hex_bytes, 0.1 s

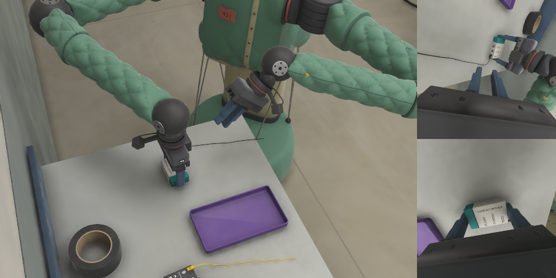R -68 1053 761, 0 100 0, -41 0 91, 79. L 59 959 854, -64 71 -29, -65 -71 -29, 22. Camera 1930, 2 77 64, 100 -2 0

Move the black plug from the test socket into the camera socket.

7FB7FF7CE7FF7D77FF5EF80380580D800800800CD0
